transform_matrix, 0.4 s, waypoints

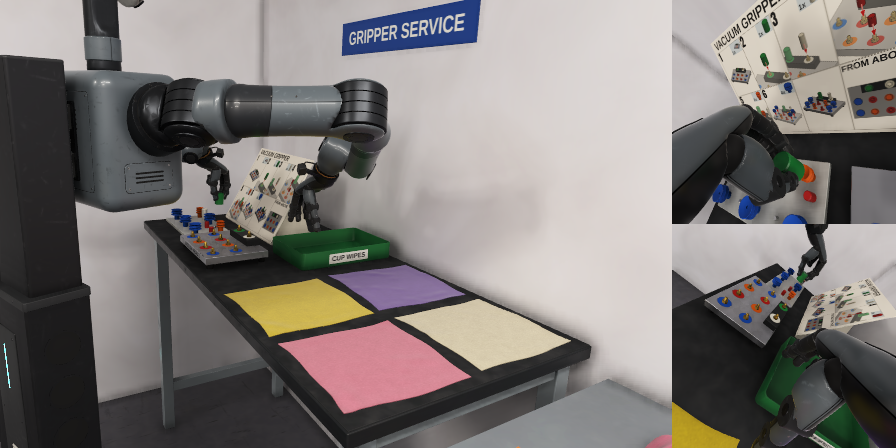R 488 -136 147, -1 1 -100, 34 94 1, 96, tips 17 -13 122, 29 106 123, 6 107 125, -18 107 121. L 580 320 140, 1 0 -100, -95 -32 -1, 19, tips 16 -30 123, 25 -66 125, 6 -65 124, -13 -42 57. Base. Camera -471 -973 452, 77 59 -24, 62 -79 4
right matrix: -0.939 0.343 -0.007 0.488 0.343 0.939 0.010 -0.136 0.010 0.007 -1.000 0.147; gripper: 0.096; thumb: 0.017 -0.013 0.122; index: 0.029 0.106 0.123; middle: 0.006 0.107 0.125; ring: -0.018 0.107 0.121
left matrix: 0.320 -0.947 0.008 0.580 -0.947 -0.320 0.004 0.320 -0.001 -0.009 -1.000 0.140; gripper: 0.019; thumb: 0.016 -0.030 0.123; index: 0.025 -0.066 0.125; middle: 0.006 -0.065 0.124; ring: -0.013 -0.042 0.057
base: 0.000 0.000 0.000

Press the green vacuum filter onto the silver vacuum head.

right matrix: -0.939 0.343 -0.007 0.488 0.343 0.939 0.010 -0.136 0.010 0.007 -1.000 0.148
left matrix: 0.193 -0.981 0.003 0.551 -0.981 -0.193 0.003 0.204 -0.002 -0.004 -1.000 0.138; gripper: 0.004; thumb: 0.021 -0.061 0.110; index: 0.024 -0.048 0.119; middle: 0.006 -0.049 0.117; ring: -0.013 -0.041 0.058
